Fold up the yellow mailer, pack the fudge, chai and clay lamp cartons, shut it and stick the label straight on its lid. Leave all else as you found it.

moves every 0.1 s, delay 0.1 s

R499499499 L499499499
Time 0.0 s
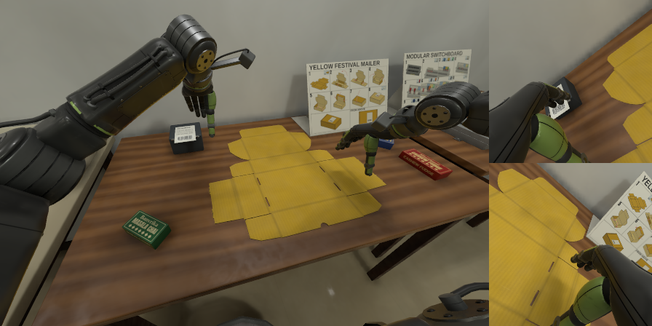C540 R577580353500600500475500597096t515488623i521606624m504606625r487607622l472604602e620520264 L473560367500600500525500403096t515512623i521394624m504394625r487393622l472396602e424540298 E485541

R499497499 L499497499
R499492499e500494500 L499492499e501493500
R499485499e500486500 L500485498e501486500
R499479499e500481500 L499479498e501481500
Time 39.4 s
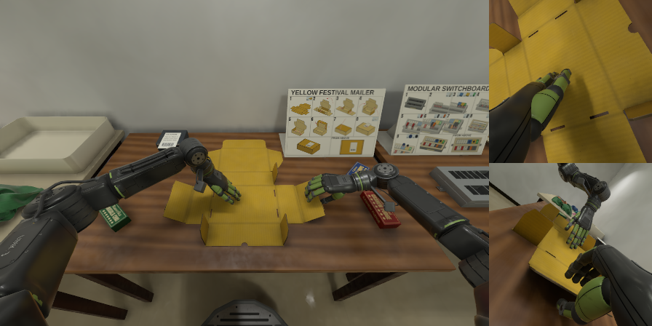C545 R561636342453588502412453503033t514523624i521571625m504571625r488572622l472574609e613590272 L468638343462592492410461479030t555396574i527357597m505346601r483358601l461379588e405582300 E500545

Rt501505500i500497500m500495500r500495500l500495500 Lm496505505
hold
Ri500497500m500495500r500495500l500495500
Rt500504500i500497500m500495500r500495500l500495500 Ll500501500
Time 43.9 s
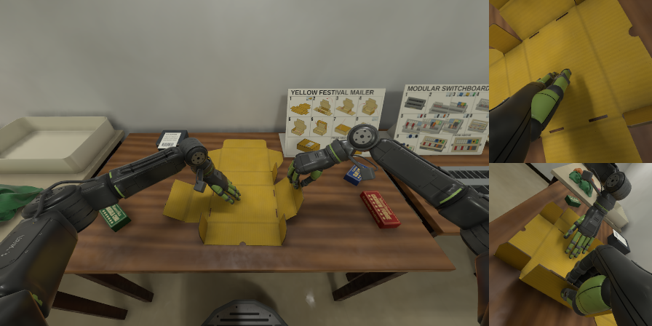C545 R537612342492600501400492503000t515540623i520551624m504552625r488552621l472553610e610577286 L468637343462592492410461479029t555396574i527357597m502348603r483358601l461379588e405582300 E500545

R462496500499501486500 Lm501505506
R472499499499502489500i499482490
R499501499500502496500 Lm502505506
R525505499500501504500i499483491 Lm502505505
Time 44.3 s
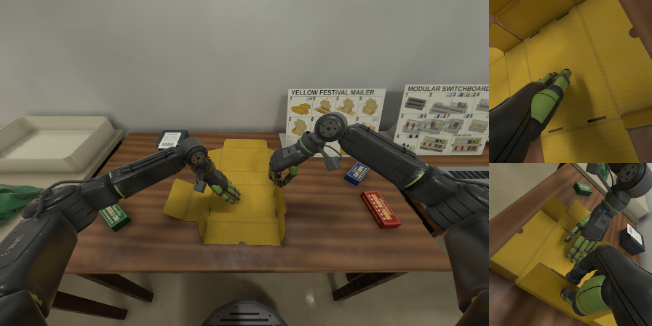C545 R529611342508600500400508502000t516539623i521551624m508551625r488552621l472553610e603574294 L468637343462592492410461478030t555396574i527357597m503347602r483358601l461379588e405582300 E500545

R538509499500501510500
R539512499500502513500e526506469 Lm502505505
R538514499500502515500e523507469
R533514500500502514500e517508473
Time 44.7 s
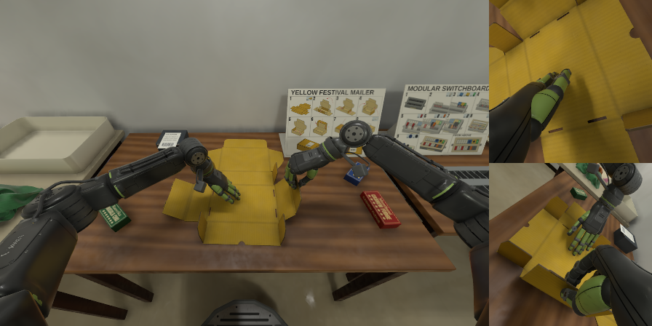C545 R543615342490600501401490503000t516539623i521551624m508551625r488551621l473550609e613577282 L468637343462592492411461478029t555396574i527357597m503347602r483358601l461379588e405582300 E500545

R519508500500501508500m497487492l501497499e509505484 Lm503504505l500501501
R506501500500501503500e503501495 Ll499498497
R500498500
Rt506537479m501490494r501493497
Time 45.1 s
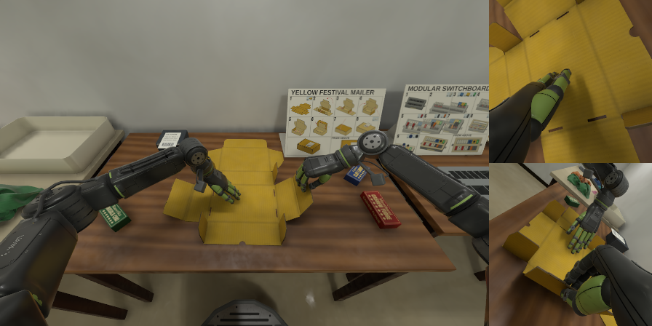C545 R548617342482598501402482503000t515539623i520551624m502551625r488551621l472550609e615578278 L468637343462592492411461478030t555396574i527357597m503346602r483358601l461380589e405582300 E500545

R500499500501500499500t504526489i499489495m502493497r501496498l501499499 Lm503505505
Rt501506498i500497499m501498499r500499500l500499500
R500499500500501500500t500498500i500501500m500501500r500502500l500502500
Rt500497500i501503500m500503500r500504500l498504500
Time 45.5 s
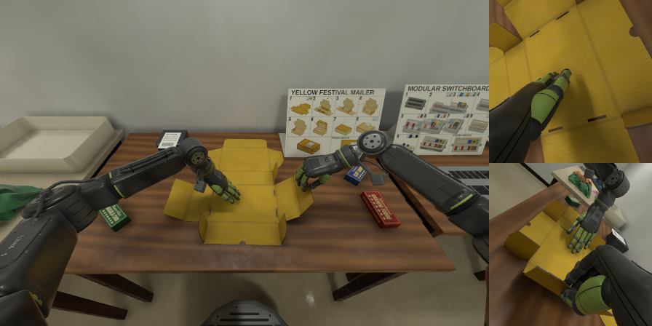C545 R548617342483598501402483502000t515537624i520552625m503552625r488552621l472550609e615578278 L468637343462592492411461478030t555396574i527357597m504346601r483358601l460379588e405582300 E500545

Rt500494500i500507500m500509500r499511501l500507500 Lm504505506r500501500
Rt500485500i500517500m500513499r499513500l499517501 Lr500497496
Rt500487500m501515500r500509500
Rt500493501i501510501m501510501r501509500l500510500
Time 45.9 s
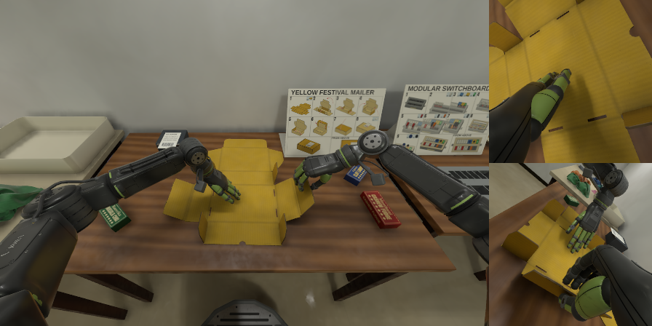C545 R548617342483598501402483503026t515525624i520566625m503565624r487564621l471565610e615578278 L468637343462592492411461478030t555396574i527357597m504346602r483359602l460379588e405582300 E500545

Rl501507499
Rt500501500r500504500
R499497499t500501500
R501491499
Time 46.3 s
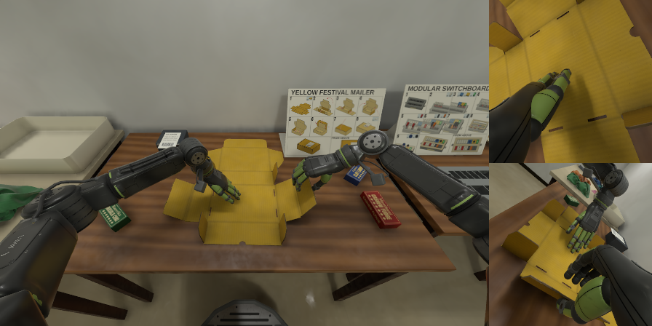C545 R548617342483598501402483503031t515524624i521569626m503570625r488570621l473572609e615578278 L468637343462592492411461477030t555396574i527357597m504346602r483358601l460379588e405582300 E500545

R503483498500500499500
R504478494500500498500
R500476487500500496500 Ll500501501
R488479477503500492500 Ll500498497
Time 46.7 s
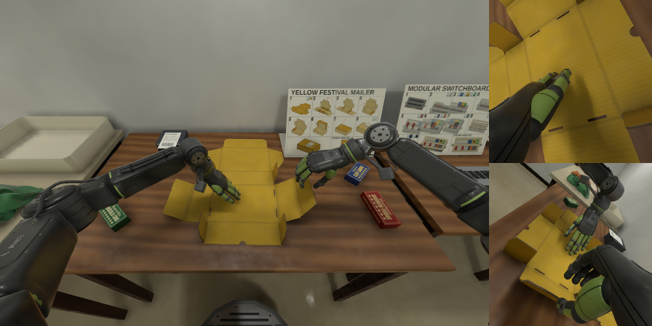C545 R549609339486599501401486503031t515524625i521569626m503570625r487570621l473572609e617574277 L468637343462592492411461477030t555396574i527357597m504346602r483358601l460380588e405582300 E500545

R476484469505500488500
R468490465507500486500 Lm503505505
R464495465508499485500
R463502466508499485500
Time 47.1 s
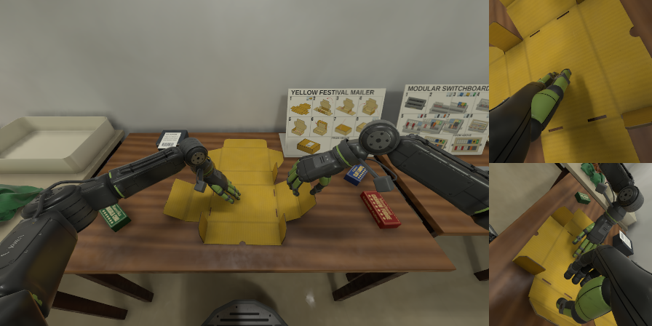C545 R538604326506599511400506502031t515524625i521569626m504570625r487570621l473572609e617571279 L468637343462592492411461477030t555396574i527357597m504346602r483358601l461379588e405582300 E500545

R469512471506500488500 Lm504506505
R482527483503500494500e491509508
R494537494501500498500 Lm503506506
R500535498 Lm503507507
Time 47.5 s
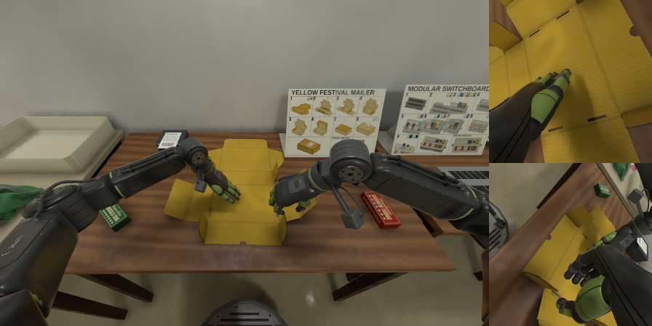C545 R530615318518597517402518503031t515524625i521569626m504570625r487570621l473572609e613574283 L468638343462592491411461478030t555396574i527357597m505346600r483358601l461379588e405582300 E500545

R500530499 Lm503508508
R500527499 Lm503506507
R500523499 Lr500501500
R500513499 Lr500497496
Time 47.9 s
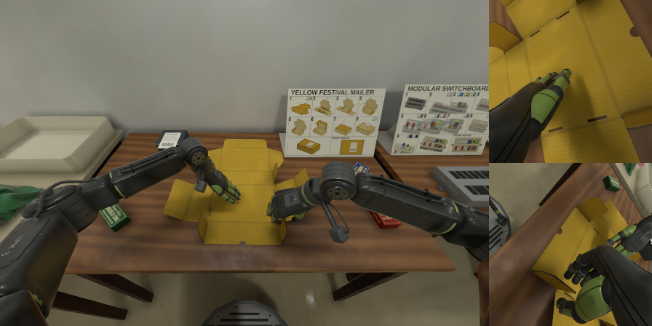C545 R530627318518597517402518503031t515524625i521569626m504570625r487570621l473572609e613579281 L468638343462592491411461477030t555396574i527357597m504347601r483359602l461379588e405582300 E500545

Lm503507508
Lr499495494
Lm503506507
Rt500506500i500494500m500495500r500495500l500495500
R499499500
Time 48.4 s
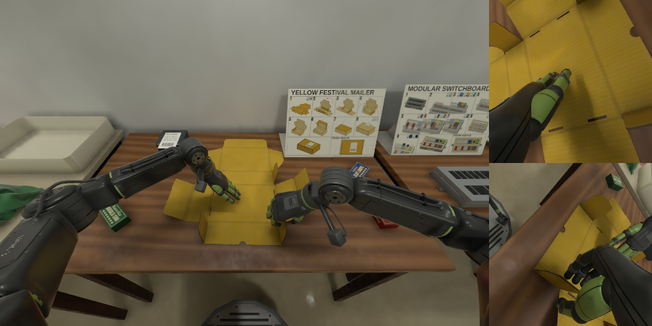C545 R530628318518597517402518503030t515524625i521569626m504570625r487570621l473572609e613580280 L468637343462592492411461477030t555396574i527357597m504347602r483358601l461379588e405582300 E500545

Rt500506500i500494500m500494500l500495500 Lr500501500
R499499500500501500500t500505500i500494500m500494500r500495500l500495500 Lr500497496l500501501
Rt500504500i500494500m500494500l500495500 Ll499498497
R498499499t500505500i500494500m500494500r500495500l500495500
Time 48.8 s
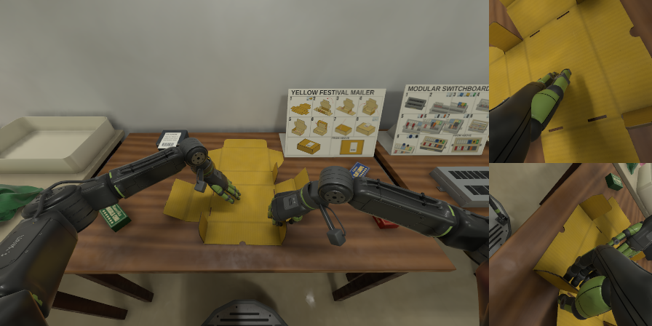C545 R530628318518597517402518503017t515531625i521562626m504563626r487564621l473566609e613580281 L468637343462592492411461477030t555396574i527357597m504346602r483360603l461380588e405582300 E500545

Rt500505500i500494500m500494500r500495500l500495500
Rt500505500i500494500m500494500r500495500l500495500
R499499500t500505500i500494500m500494500r500495500l500495500
R499499500500501500500t499505500m501495500r500495500l500495500 Lr500501500
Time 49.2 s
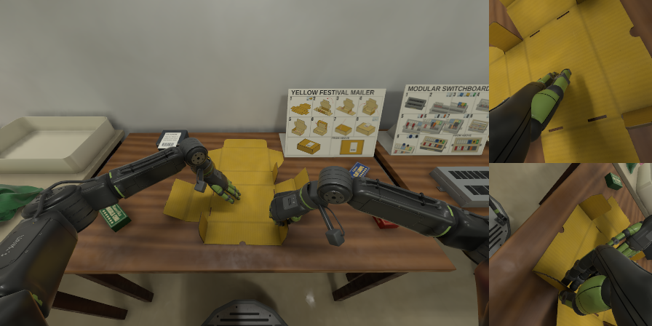C545 R529628318518597517402518504004t516536625i521555626m503555626r487558622l473559609e612580281 L468637343462592492411461477030t555396574i527357597m504346602r483358601l460379588e405582300 E500545

Rt501512496i499493497m501497498r500491500l500492500 Lr500497496
R499500500t503528487i498485493m501494496
Rt506541475i498477487m501489493
R499499500t506540475i498476487m501488493r501494497
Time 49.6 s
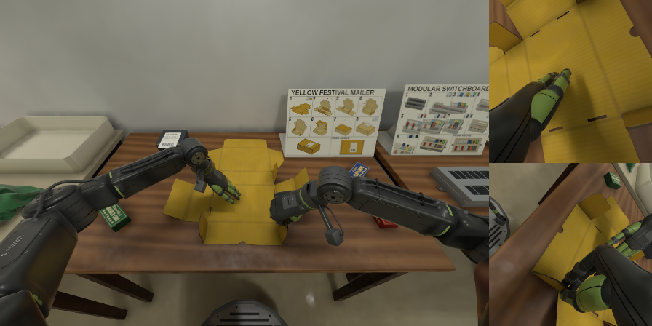C545 R529628318518597517402517504000t516540624i520553626m504553625r487550622l472551609e612580281 L468637343462592492411461477030t555396574i527357597m504346602r483358602l460379588e405582300 E500545

R499500503499501500500i498474487m500487493r502493496l500499500
R498502512493501500500m499486492l500499500 Lm503507507
R497505521487500500500m500486493r501497499
R499507527484500499500t504539476r500498499 Lr500501500
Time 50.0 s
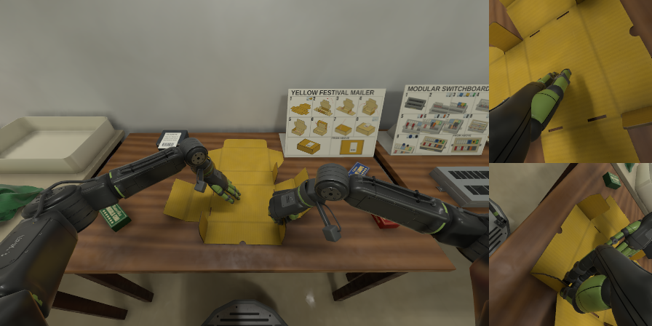C545 R527628321517598510401517503000t517540624i522552626m501553625r488547621l473549609e608581286 L468637344462592492411461477030t555396574i527357597m503347602r483358601l460379588e405582301 E500545

R502511528484501499500t505540476i497476487m504488494r500497498 Lr499497496
R503516528484501499500 Lm506506507
R504520526484500499500 Lm506506507
R504523523484500499500 Ll500501501
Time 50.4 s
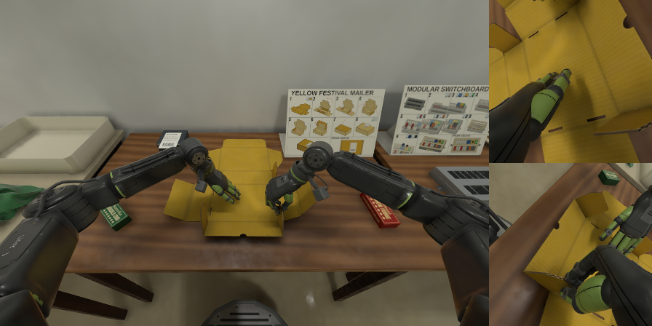C545 R527629331517598486401517499000t517540624i521552626m506553625r487546620l473549609e599582295 L468638344462592492411461477030t555396574i527357597m503346602r482358602l460379588e405582301 E500545

R504527518483500499500 Lm506506506r500497496l500498497
R503530513483500499500
R503528507486500499500
R503520500492500499500 Lm503506506
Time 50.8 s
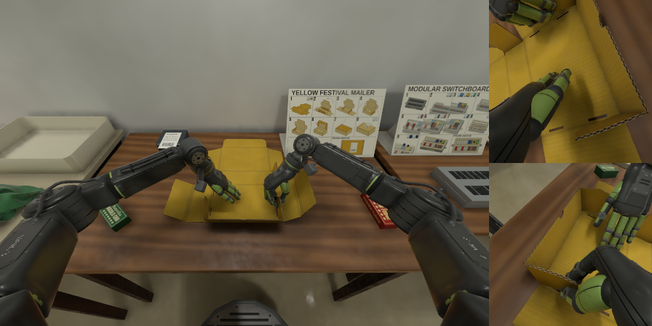C545 R527637339516591462401515496000t516541624i521552626m507553626r487546620l473549609e586585301 L468638343462592492411461477030t555396574i527357597m506346602r483358601l461380589e405582300 E500545

hold
Rr500500501 Lm501507507
hold
Lm501507507
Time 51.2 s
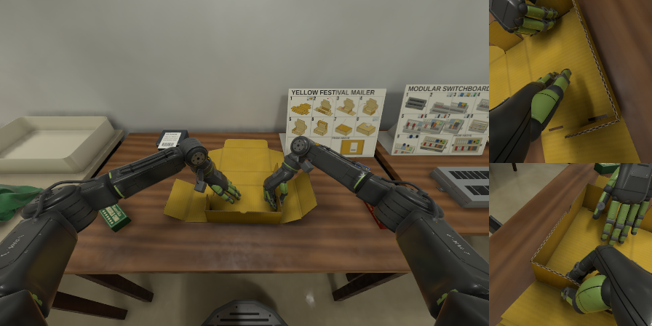C545 R527639339516589458401515495000t516541623i521552626m507553626r488544619l473549609e584585301 L468638343462592492411461478030t555396574i527357597m506346601r483358601l461379588e405582299 E500545

L498501497m501507507
L500493499498502504500
L500486500498503502500m500507508
L498482501500503496500m500504505
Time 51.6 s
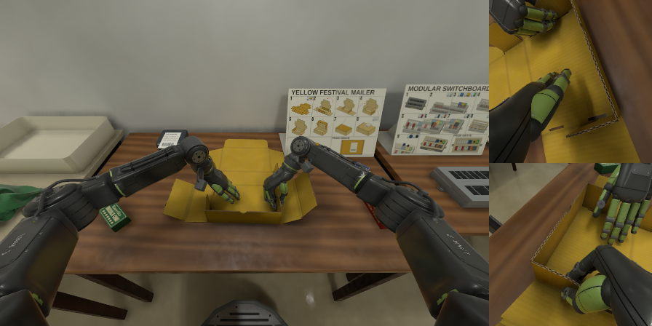C545 R527639339516589458401515495000t516541623i521552626m507553626r488544620l473549609e584585301 L468635343461592491411460480027t555396574i527357597m507352608r483358601l461379588e406580300 E500545

L495482500502502490500m498497497
R501504496 L493486498503501486500m498494494
L492489497503500484500
L492491497504500483500m499497497
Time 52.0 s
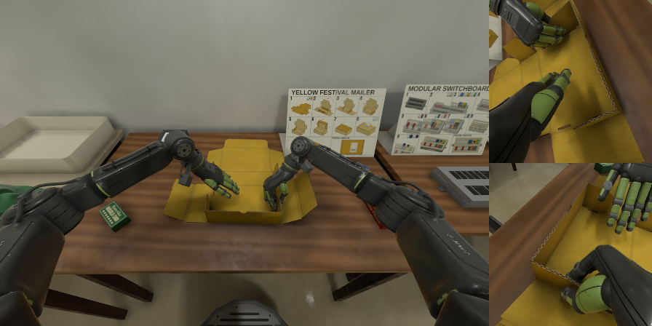C545 R527639339516589458401515495000t516541623i521552626m507553626r488544620l473549609e585585301 L466629343479598495404479481029t555396574i527357597m504347603r483358601l461379588e397581294 E500545

L492492498505501483500m500499499e478503479
L494495499506502483500
Rt507540476i498475487m498486492 L495497499506502484500l500501501
L497501499507503485500l499498497
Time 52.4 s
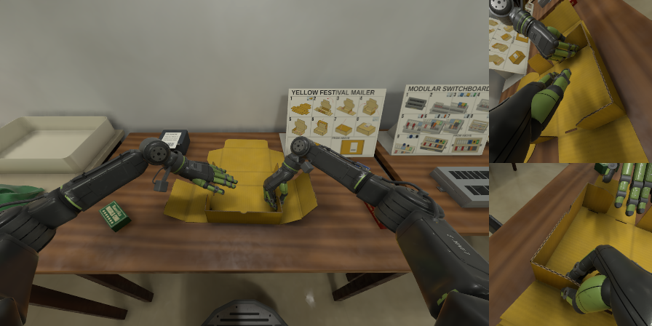C545 R528639339516589458401515495000t516541623i521552626m506553626r488544620l473549609e585585301 L464627343505600504402505482030t555396574i527357597m504346602r483358601l461380588e388583285 E500545

L498503501509503485500
L499504502509503485500
L500505502509503485500
L500505501510504486500
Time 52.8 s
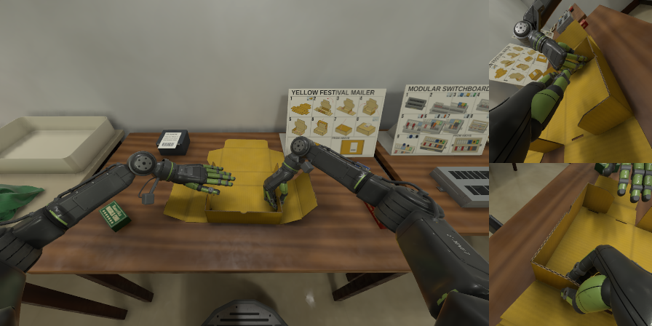C545 R528639339516589458401515495000t516540624i521552626m502553625r488544620l473549609e585585301 L465628344528595516405530489030t555396574i527357597m504346602r483358601l460379588e385589276 E500545

L500506501510504486500
L500505502510504485500
L500506502510503485500
Rt507540475r500501501 L501508502510503486500
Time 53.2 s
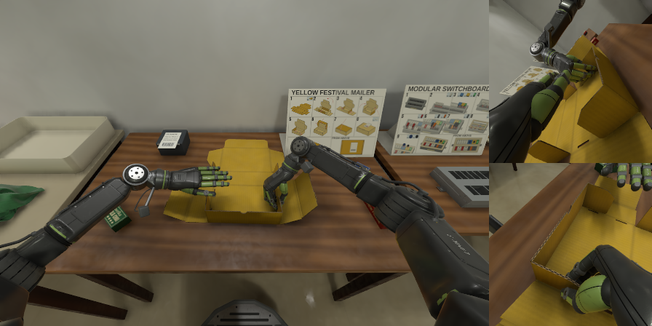C545 R528639339516589458401515495000t516540624i521552626m502553625r488544620l473549609e585585301 L465630346549583527414551499030t555396574i527357597m504346602r483358601l460379588e387598270 E500545

L501511501509503488500
L501515500506502493500
L501518500e508508500
L501517500
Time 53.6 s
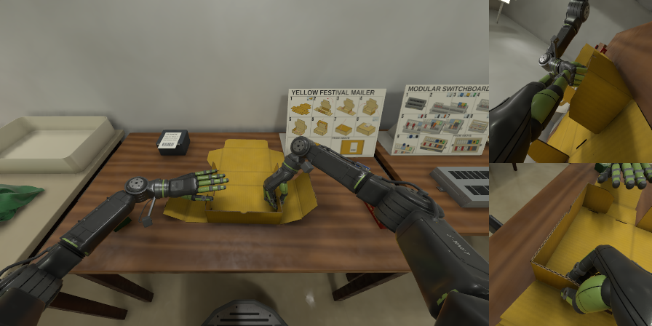C545 R528639339516589458401515495000t516540624i521552626m502553625r488544620l473549609e585585301 L466637347559574533421560507030t555396574i527357597m504346602r483358601l460379588e392605267 E500545

Rm503485492 L501514499500500500500l500498497
L501514498
L501516499t500501502
Rt506540475m504484490r499502501 L501515499t502502503
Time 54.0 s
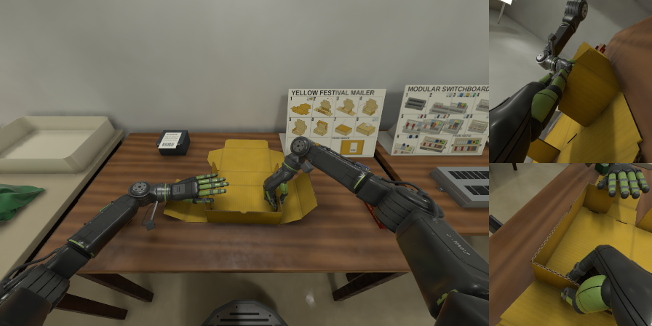C545 R528639339516589458401515495000t516540624i521552626m501553625r488544620l473549609e585585302 L466640347560573532422562506026t551393570i527357597m504346602r483358601l461379588e394606268 E500545

Lt504503505
Lt505505506
Rm500487493r501497498 Lt507506507
R501503498t503528486i499483492m500492496r501497499 Lt509508508
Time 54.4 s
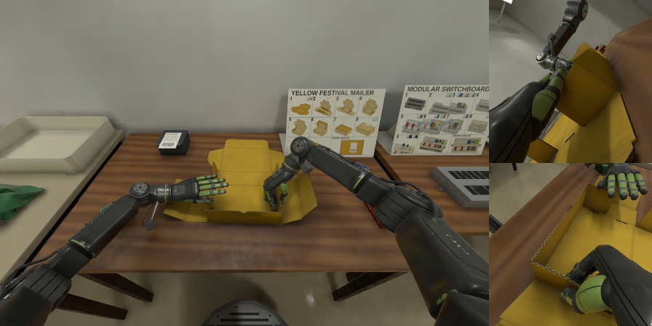C545 R528639339516589458401515495000t516540624i521552626m505552625r487545621l473549609e584585302 L466640347561573531422562506025t549391569i527357597m504346602r483358601l461379588e395606269 E500545

R499499498t501507498i500496499m501498500r500499500 Lt510508509
R497496498t501499500i501502500m503501500r499503501l500502500 Lt510509509
R496493499t501497500i501504500m501503500r499505501l500504500 Lt509509510
R495492499t501495499i500509499m501507499r499510501l500508500 Lt509510510
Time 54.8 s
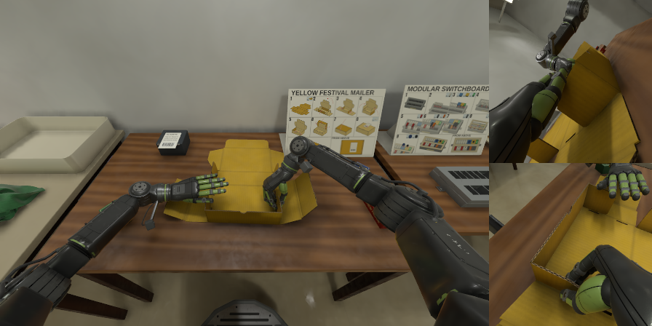C545 R527638339517589458401516495002t516537624i521554626m505554626r487546620l473551609e584585302 L465640347561573530422562505027t552393571i527357597m504346602r483358601l461379588e394606269 E500545

R496492499t500484499i500519499m500514499r499529502l499521500 L501513500t510510510
R498488499t499487500i501515500m499514499r501526499l500518500 Lt508509510
R500471500t499492501i501508500m499515499e506486504 Lt507509510
R501457504502500500500m499505500r502505499l500505500e508479506 Lt507509509
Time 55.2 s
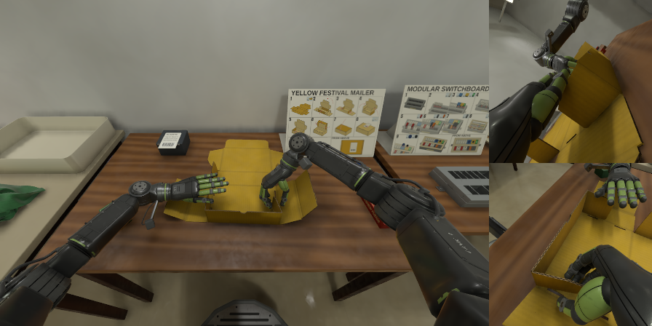C545 R526631339517589458401516495031t516524624i521570625m505570624r487573621l473570609e585582304 L465639347561573530422562505028t555395572i527357597m504346602r483358601l461379588e394606269 E500545

R503458514506500500500m500500501r500498501e505478507 Lt507510510
R505468526510500500500m500496501r500496501l500501500 Lt509511510
R506481536515500500500 Lr500501500
R507492540517500500500 Lr500497496
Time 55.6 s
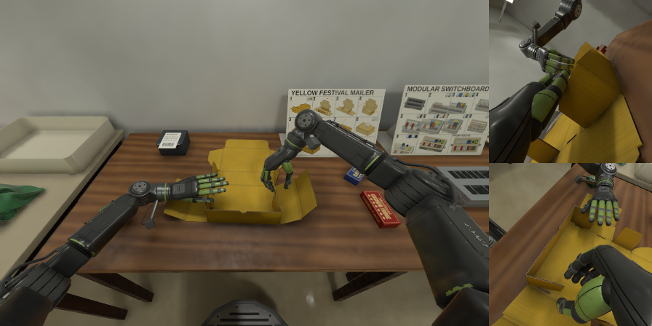C545 R527617349517595472401517497031t515524625i521569625m504570625r488571621l473572609e586574306 L466639347561573530422563505029t554396575i527357597m504346602r483359602l461379588e394606269 E500545

R507498541517501499500
R506504538515501499500
R503514528509500500500
R501522520504500500500
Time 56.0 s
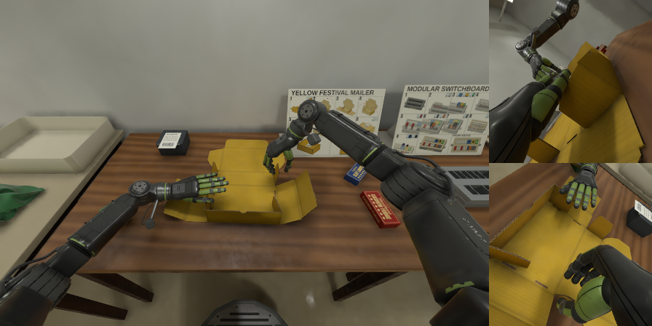C545 R530619365517598492402517501030t515524625i521569625m504569625r488570621l473572609e583572308 L466639347561574530422562505030t554396575i527357597m504346602r483358601l461379588e394606269 E500545

R501525515 Lt509509507l500501501
R500522512 Ll499498497
R500513506 Lt508509507
hold
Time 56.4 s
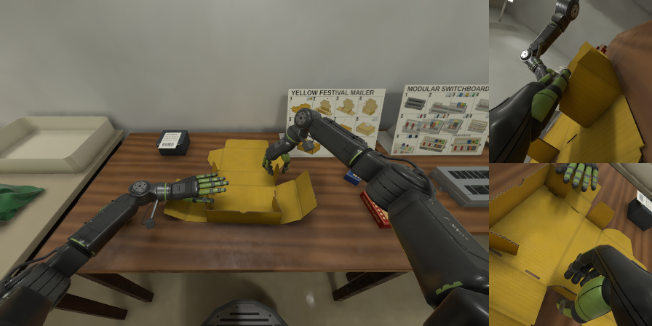C545 R530628370517598493402518502030t515524625i521569625m504569625r488570621l473572609e577575309 L466639347561574530422562505030t555396575i527357597m504346602r483358601l461380589e394606269 E500545

Lt507508507
hold
Ll500498497
Lt506507507
R500500502 Lt505507507
Lt504506507
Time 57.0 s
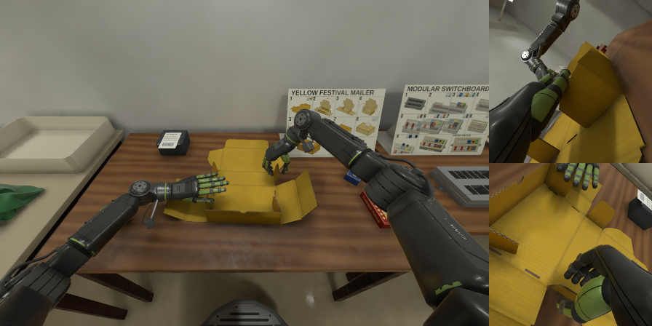C545 R530628370517598493402518502030t515524625i521569625m504569625r488570621l473572609e577575309 L466639347561574530422562505029t554396574i527357597m504346602r483358601l461380588e394606269 E500545

R499500501 Lt504506507
Lt504506507
Lt504507508
Rt500503500i500499500m500498500r500498500l500498500 Lt505507508
